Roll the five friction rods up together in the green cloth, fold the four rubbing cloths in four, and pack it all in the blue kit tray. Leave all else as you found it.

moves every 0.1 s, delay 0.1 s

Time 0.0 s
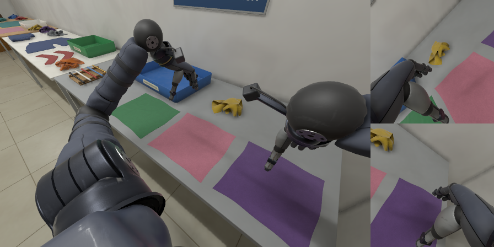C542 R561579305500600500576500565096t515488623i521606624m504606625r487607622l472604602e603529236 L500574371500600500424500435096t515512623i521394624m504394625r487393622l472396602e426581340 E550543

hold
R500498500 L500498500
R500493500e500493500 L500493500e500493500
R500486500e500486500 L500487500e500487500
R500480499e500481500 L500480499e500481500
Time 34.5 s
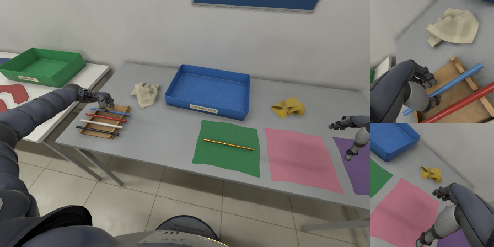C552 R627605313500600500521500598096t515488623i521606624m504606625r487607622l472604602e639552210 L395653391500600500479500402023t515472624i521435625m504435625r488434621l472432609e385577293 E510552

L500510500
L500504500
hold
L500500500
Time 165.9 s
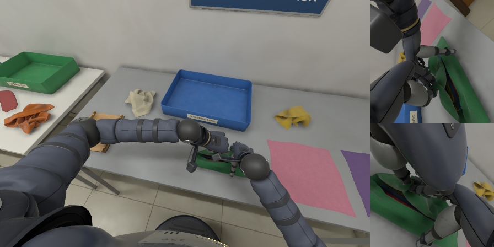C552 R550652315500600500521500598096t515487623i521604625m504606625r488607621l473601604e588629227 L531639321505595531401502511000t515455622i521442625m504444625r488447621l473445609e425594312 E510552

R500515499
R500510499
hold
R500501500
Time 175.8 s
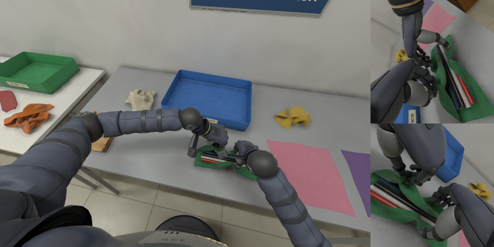C552 R555643315500600501521500598061t515509624i521585625m504585625r487586621l472588609e590627229 L532639330504598519401502512000t515455622i521442625m504444625r488447621l473445609e428590315 E510552

R504491492500497500500i500499500r500499500l500499500 L503505519492501501500
R503492492499497499500t500501500 L503508518493501501500
R503494492499497499500 L503510516494501500500
R502496494 L501509512496501500500
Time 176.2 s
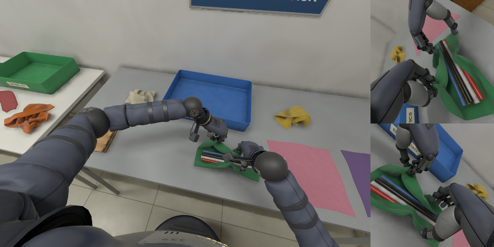C552 R556640311501600500517500599060t515509624i521585625m504585625r487585621l472587609e594626227 L533643338503600508401502513000t515455622i521442625m504444625r488447621l473445609e433589317 E510552

R500497496 L501506508497501501500
hold
hold
hold
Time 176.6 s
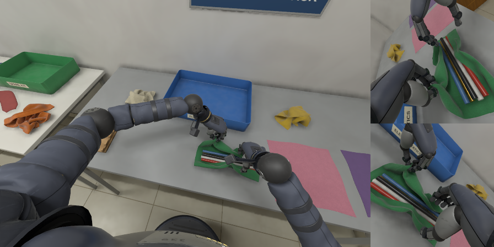C552 R556639310501600500516500599060t515509624i521584625m504585625r487585621l472587609e594626227 L533644339502600505401502514000t515455622i521442625m504444625r488447621l473445609e435589317 E510552

R504499499500496501500t500503500i500498500m500499500r500498500l500498500 L501502503
R508498498500492501500t501510500i500495500m500497500r500494500l500494500 L503505507499501500500
R512497497500489500500t500505500i500495500m500495500r500495500l500496500 L505507510498503500500
R515496497500487500500t500504500i500495500m500495500r500495500l500496500 L506508511498503500500
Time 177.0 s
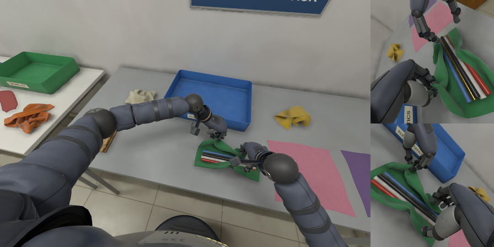C552 R559639310500600500506500600050t515516624i521580625m504582625r487580621l472582609e600623224 L535646342502600503401502516000t515455622i521442625m504444625r488447621l473445609e438590317 E510552

R516496497500485501500t500503500i500495500m500495500r500495500l500496500 L505509511498503500500
R515496497500484501500i500495500m500495500r500495500l500496500 L504509511498504500500
R515497497500483500500t500504500i500495500m500495500r500496500l500496500 L504508510498503500500
R515497498500483500500t500502500i500498500m500499500r500496500l500496500 L504509509499502501500
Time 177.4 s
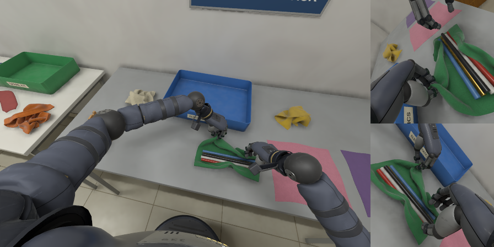C552 R566637308500600500482500598041t515519624i521574625m504575625r487575622l472577609e612614220 L537650347502600500402502521000t515455622i521442625m504444625r488447621l473445609e445591317 E510552

R515498499500483501500t500510498i500494499m500498499 L503509508500502500500
R515498500500483501500t500501500i500499500m500498500r500497500l500497500 L503509507500502500500
R514498501500483500500t500505500i500496500m500497500 L502509506501502500500
R513498502500484500500t500500501i500499501r500498500l500498500 L502508504501502500500
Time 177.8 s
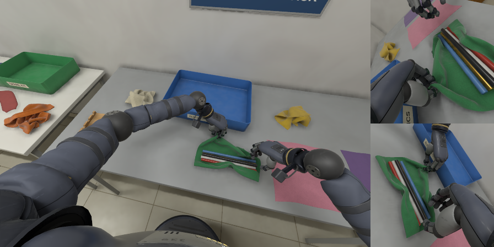C552 R572636308500600500457500590033t515524624i521571625m504573625r487571621l472573609e621604219 L538654350502600500403502524000t515455622i521442625m504444625r488447621l473445609e450592316 E510552

R510499502500488500500t500502500i500498500 L501506503
R506499501501492500500t501511497i500494498m500496499 L501504502500501500500
R502500500t500499500i500500499m500498500
R500500500500499500500i500502501
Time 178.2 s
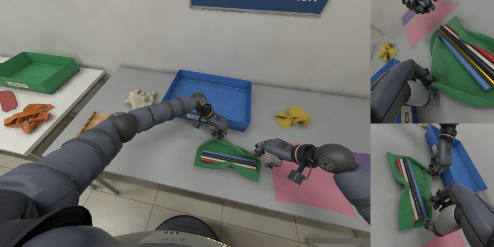C552 R575636309500600501446499584022t516530623i521566624m504569624r487570621l472572609e624600219 L538656351502600500403502526000t515455622i521442625m504444625r488447621l473445609e452593316 E510552

Ri500503501m500500501
R500500500
Lt502492497
L499500500t502494498i499506498m500502499
L498500501t502495498i499505498
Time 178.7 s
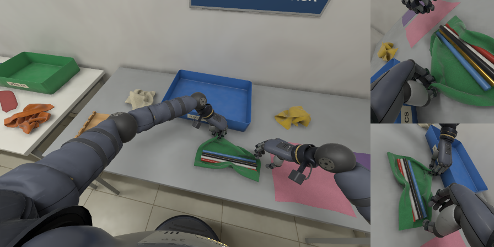C552 R576636309500600500445500584030t515524624i521569625m504569625r487570621l472572609e624600219 L538656351502600500403502526000t514455622i521442625m504444625r488447621l473445609e452593316 E510552

L497500501t501499500i500504499m500500499r500499500l500498500
L497500501t501507502i500499500m500497500r500494500l499494500
L497500500t501512503i500496501m500495501r500492500l500493500
L498500500t500512502i500495501m500495501r500493500l500493500
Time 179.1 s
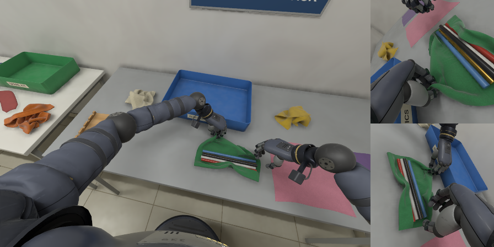C552 R576636309500600500445500584030t515524624i521569625m504569625r487570621l472572609e624600219 L537656351502600500403502526005t515461623i521441625m504441625r488441621l472439609e451593316 E510552

L498500501t500510501i500494500m500495500r500494500l500494500
L497500501t500505500i500497500m500497500r500497500
L497501501t500505500i500496500m500495500r500495500l500495500
L498501501i500497500
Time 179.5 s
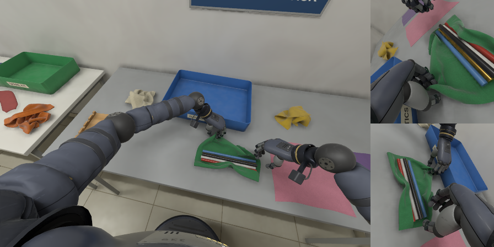C552 R576636309500600500445500584030t515524624i521569625m504569625r487570621l472572609e624600219 L536656352502600500403502526020t515471624i521436625m504435625r488435621l472433609e450593316 E510552

L498500501t500505500i500495500m500495500r500495500l500495500
L497500500
L497500500t500505500i500495500m500496500r500495500l500496500
L497500501m500497500l500497500
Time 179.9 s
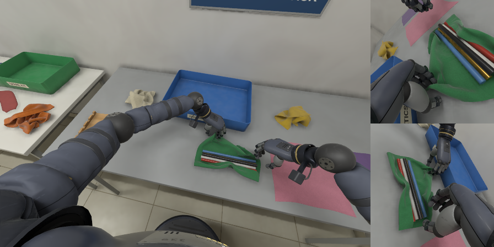C552 R576636309500600500445500584030t515524624i521569625m504569625r487570621l472572609e624600219 L535656352502600500403502526031t515476624i521430625m504430625r488430621l472428609e449593316 E510552

L497500501t500505500i500496500m500495500r500495500l500495500
L497500501i500497500
L498500501t500505500i500496500m500495500r500496500l500495500
L498500501i500496500r500497500
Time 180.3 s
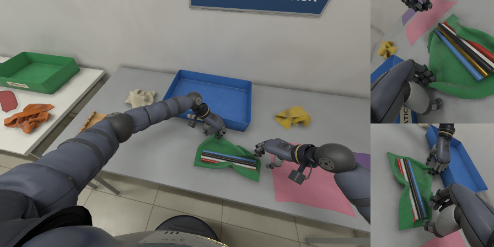C552 R576636309500600500445500584030t515524624i521569625m504569625r487570621l472572609e624600219 L534656352502600500403502526041t515481624i521425625m504425625r488424621l472422609e449593316 E510552

L497500500t500505500i500495500m500496500r500496500l500496500
L497501500
L497501501t500505500i500496500m500496500r500495500l500496500
L498500501
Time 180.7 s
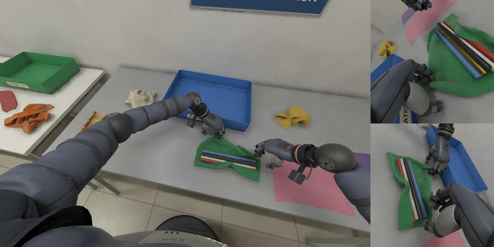C552 R576636309500600500445500584030t515524624i521569625m504569625r487570621l472572609e624600219 L533657353502600500403502526051t515486624i521420625m504420625r488420621l472418609e448593316 E510552

Lr500498500
hold
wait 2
R499501498500503500500t500503500i500499500m500499500r500498500l500497500 L499491499t501499500i500501500m500501500r500501500l500501500
R498502497500506500500t500510498i500495499m500497499r500495500l500494500 L498482499t501496500i500503500m500503500r500504500l500503500e491491506
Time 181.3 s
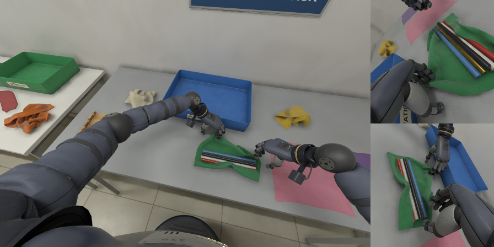C552 R576636309500600500446500584030t515524624i521569625m504569625r487570621l472572609e624600219 L532656353502600500403502526054t514488624i521419625m504419625r488418621l472416609e447593316 E510552

R496503496500509500500t500505500i500496500m500495500 L496477498500497500500t501494500m500501500r500506500l500506500e485489506
R496504496500511500500t500501500i500499500m500499500r500496500l500496500 L494478496499493500500t500497500i500503500m500503500r500503500l500503500e481491504
R497504496500509500500t501506498i500497499m500498499 L493481492499488500500t500498500m500501500r500505500l500505500
R498505497500507500500t500499500i500501500m500499500r500498500l500498500 L491486488500484500500t500493500i500504500m500503500r500504500
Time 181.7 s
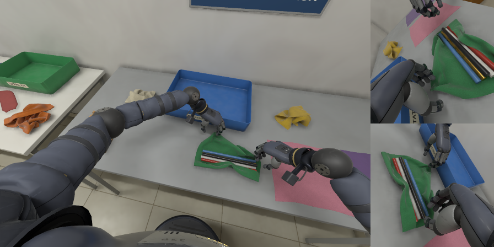C552 R574637307499600500458500591020t515530624i521565625m504566625r487564621l472566609e622603216 L531647351502600500402502519047t515484624i521422625m504421625r488423621l472421609e439588318 E510552

R498505497500507500500t500505499i500497500m500498500 L489489484500482500500t500496500i500505500m500505500r500504500l500504500
R497505497500507500500t499498502i500500501r500498500l500498500 L488491480500482500500t500496500i500505500r500505500l500505500
R498504498500506499500t499500501i500497500m500496500 L489493478499482500500t500497500i500505500m500505500
R498504498500506499500t500499500i500499500m500499500r500498500l500498500 L489495477499482500500t500496500i500505500m500505500r500505500l501505500
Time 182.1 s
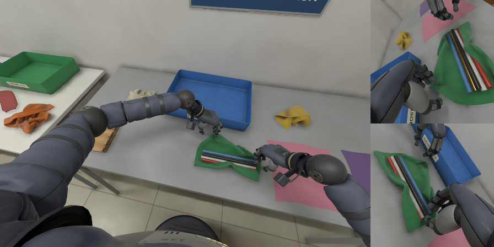C552 R573639306499600500468500595016t515533624i521564625m504564625r487562621l472564609e619606214 L526642344502600501400502492037t515479624i521428625m504426625r488429621l472427609e426587316 E510552

R498505499500506500500t501509497i500495498m500497499 L490496477499481500500t499496500i500505500m500505500r500504500l501504500
R498505499500506500500t500501500i500500501m499500500r500498500l500498500 L491497478499481500500t499496500i500505500m500505500r500505500l500505500
R498505498500506500500t500505499i500498500m500499500l500499500 L494498480499482500500t500496500i500505500m500505500r500504500
R498505498500505500500t499497502i500500501m500498501r500498500l500499500 L495500481499482501500t500496500i500505500m500505500r500504500l500504500e496510493
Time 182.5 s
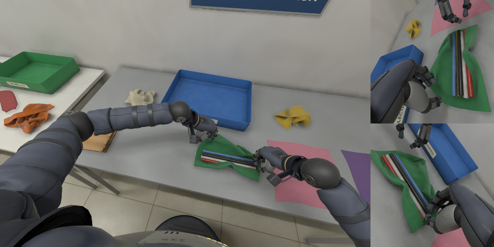C552 R573641306500600500476500597010t515536623i521561625m504562625r487560621l472562609e616609213 L522640334502600501406502465025t515474624i521434625m504433625r488435621l472433609e419590312 E510552

R498504499500505500500t500499500m501500500l500499500 L496502482500482501500t500495500m500505500e499511493
R498503500500505500500t501506498i500495498m500498499l500498500 L497503482500481500500t500495500i500504500m500505500r500503500l500503500
R498503500500504500500t501500500i500499500m500499500r500499500l500499500 L497504481499481500500t500496500l500502500
R498504499500504500500t500506499i500497499m500498500r500499500l500499500 L497505481499482501500t500497499i500503499m500501499r500504500l500503500
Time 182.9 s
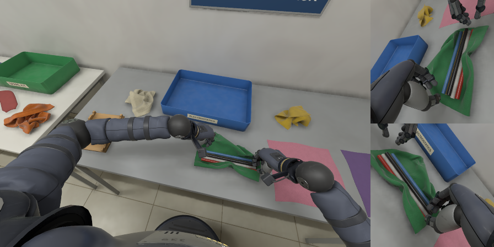C552 R572643305500600500484500599005t516539622i521558624m504560624r487558621l472560609e613611212 L520641326502600500419502441014t515468624i521439626m504439625r488439622l472437609e419597308 E510552

R498504499500504500500t499497502i500500501m500499501r500499500 L497506483500482501500t500497500i500502500m500503500
R499505499500505500500t500499500r500498500l500498500 L497508484500482501500t500497499i500502500m500501500r500504500l500504500
R499507499500505500500t501507498i500496499m500497499 L498509486500482500500t501492498i500504499m500502500r500502500
R499509499500504500500t500502501i500496500m500495500r500495500l500495500 L498512488500482500500t500497500i500505500m500505500r500505500l500505500
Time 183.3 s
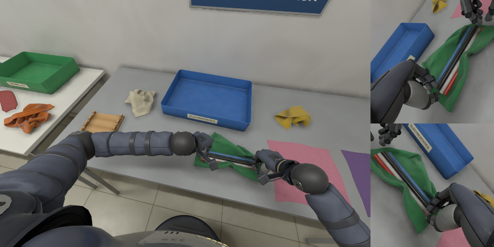C552 R571645305500600500491500600005t515538623i521557625m504559625r487557622l472559609e610614211 L519644319501600500438501421007t515464624i521442625m504441625r488443622l472441609e423605303 E510552

R499515498500505499500r500495500l500495500 L499518491499484501500r500505500l500505500
R499520498500506500500t499499502i500497501m500496501r500496500 L499522494499488501500t499500501i500503500m500505500r500505500l500505500e509512491
R499519498500505500500t500502500i500497500m500498500 L499520497500492501500t500498501i500504500m500505500
R499514499t501508498i500496499m500497499 L499515499t500497500m500503500
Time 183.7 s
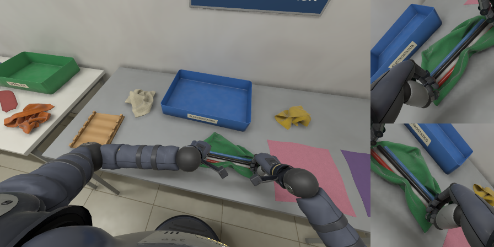C552 R571652304499600500498500600000t515540625i521553626m504553626r487552622l472553609e605617208 L518652316500600500457500410000t515462624i521447625m504447625r488448622l472446609e427611299 E510552

R500508500500501500500t502517493i499491496m500495497 L500508499500499500500t500496500
Rt503524489i499487494m500493497r500496500l500496500 Lt500495499i500503499m500501500
R500500500t503523489 Lt501489496i499507497m500503498r500504500l500504500
Ri499486494 Lt502483493i499510496m500505498
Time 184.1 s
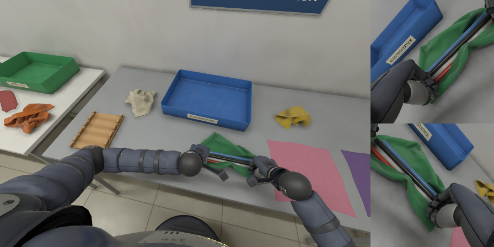C552 R571655304500600500500500600000t515546623i521553625m504550624r487549622l472551610e604617207 L518655315500600500459500409000t515459624i521449626m504450625r488449622l472447609e427612298 E510552

Lt502483493i499510496m500505498
R500500500l500499500 L500500500
R500502501 L501502501
R501504501 L501504502
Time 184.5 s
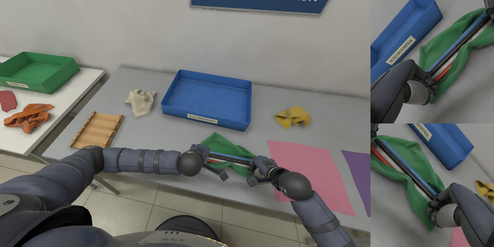C552 R571655304500600500500500600000t515547623i522553625m504550624r487547622l472549609e604617207 L518655315500600500459500409000t515456623i521449626m504451625r488453622l472451609e427612298 E510552

L501503502
R500501500
hold
hold
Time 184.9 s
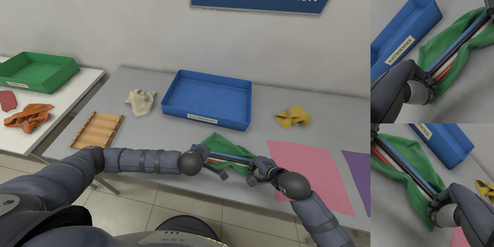C552 R571656304500600500500500600000t515547623i522553625m504549624r487547622l472549609e604618207 L519656316500600500459500409000t515456623i521449626m504451625r488453622l472451609e427612298 E510552

hold
L500501500
hold
hold
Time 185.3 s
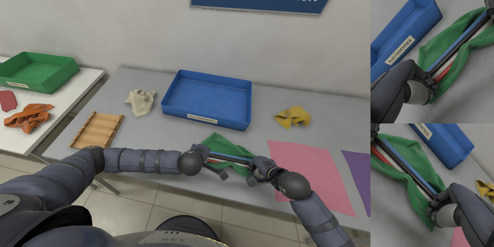C552 R571656304500600500500500600000t515547623i522553625m504549624r487547622l472549609e604618207 L519656316500600500459500409000t515456623i521449626m504451625r488453622l472451609e427612297 E510552

L500501500
hold
L500501500
L499501499
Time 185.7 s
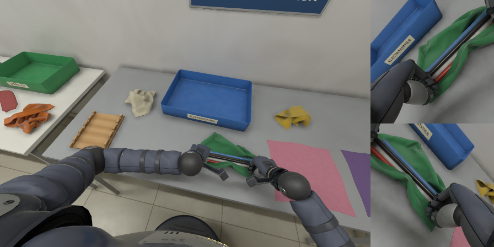C552 R571656304500600500500500600000t515547623i522553625m504549624r487547622l472549609e604618207 L519656316500600500459500409000t515456623i521449626m504451625r488453622l472451609e427612297 E510552

R499500497 L499501497
R499500494 L498501495t502488495i499509496m500503498
R500500494 L498501495t502490496i499508497m500502499
R500501494 L498501495t501493498i499506498
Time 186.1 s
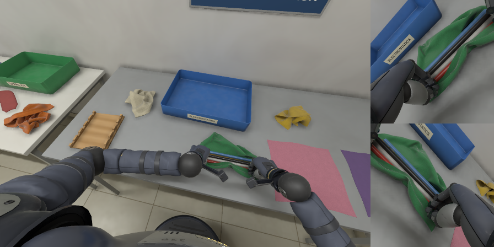C552 R571656303500600500500500600000t515547623i522553625m504550624r487547622l472549609e604617205 L518657315500600500459500409000t514456623i521449625m504451625r488453622l472451609e427612296 E510552

R499501494 L499501495
R499500494 L499502495t502492497
R499500494 L499502495t502491496i499507497
R499501493 L498503494t502490496i499508497m501503499
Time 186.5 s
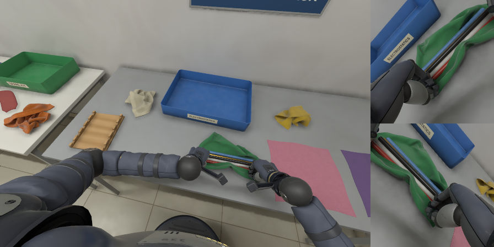C552 R570656300500600500500500600000t515547623i522553625m504550624r487547622l472549609e604616203 L518657313500600500459500409000t515457624i521449626m504451625r488453622l472451609e426613296 E510552

R499502493 L498503494t502488496i499509497
R500502494 L498502494t502486495
R500502494 L498502494t502485494i499511496m500504498
R499502494 L498502495t502484494
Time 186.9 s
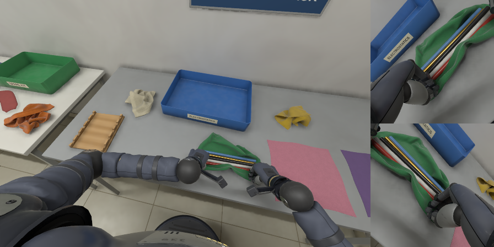C552 R570657297500600500500500600000t515547623i522553625m504550624r487547622l472549609e604615200 L517657311500600500459500409000t514457624i521449626m504451625r488453622l472451609e426614295 E510552

R499502494 L498502495
R499501494 L497502494m501504498
R499501493 L497502494i499511496
R499501493 L498502495
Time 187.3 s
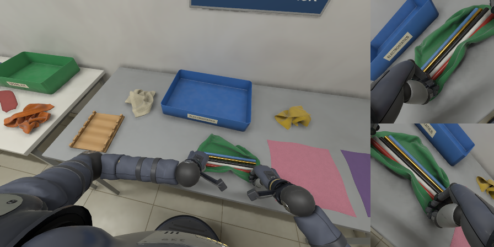C552 R570657295500600500500500600000t515547622i522553625m504550624r487547622l472549609e604614197 L517657308500600500459500409000t514456624i521450626m504451625r488453622l472451609e425614294 E510552

R500502493 L498502495m500505498
R500502495 L498502495
hold
Lt503484494
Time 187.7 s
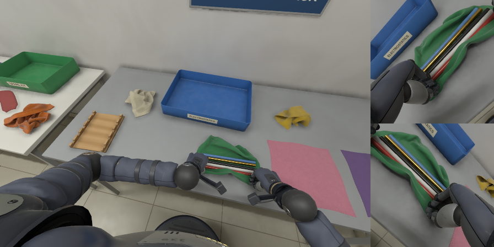C552 R570657293500600500500500600000t515547622i522553625m504550624r487547622l472549609e604613195 L516657307500600500459500409000t514456624i522450626m504452625r488453622l472451609e425615293 E510552

hold
R500502499
hold
hold
hold
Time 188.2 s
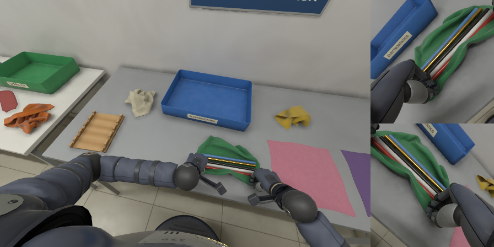C552 R570657293500600500500500600000t515547622i522553625m504550624r487547622l472549609e604613195 L516657307500600500459500409000t514456624i522450626m504452625r488453622l472451609e425615293 E510552

hold
R500494500 L500494500
R500485500 L499486500
R500478501501496500500t502513494i498491496m501498498r500502500l500503500 L499479501501505499500t502489496i498507497m500502498r500498500l500497500
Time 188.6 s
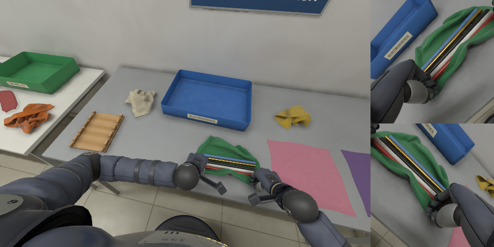C552 R570654292500600500500500600000t515547622i522553625m504550624r487547622l472549609e605613196 L516654306500600500459500409000t514456624i522450626m504452625r488453622l472451609e425614294 E510552

R501477501501491500500t501500499i499498498m500503500r500506500l499506500 L499476501501510499500t501497499i499502499m500498500r500495500l500496500
R504478501501488500500t500490502i500505500m500508501r500508500l499511501 L497478502501514499500t501508500i499495499m500493499r500493499l500492500
R506481503502486501500i500504500m500506501r500508500l500507500 L494481504501516499500t501505500i500497499m500495500r500494500l500495500e480479513
R509484504502485501500t500490502i500506501m500507501r500508500l501506499 L491484507501517498500t501509501i500490501m500491501r500491500l500492500e475476512
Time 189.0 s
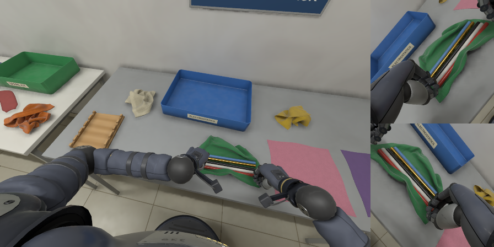C552 R571645293499600502483498599002t515539624i522556625m504556625r487555621l472558610e615604199 L514645307502600502442502419000t515460624i522446625m504446625r488446621l472444609e419608298 E510552

R511487505502485501500i499504500l501504499 L490487508502517498500t500505501i499495501m500495501r500494501e473476508
R513489506502485501500t500495500i499504500m500504500r500505500l500505500 L488489509502517498500t500506500i499495500m500494500r500494500l500493500
R516491507502485501500 L485490511501517498500t500503500m500498500r500497500l500497500
R518493508502485501500t500497500i500503500m500503500r500503500l500504500 L483493513501517498500t500505500i500496500m500496500r500496500l500496500
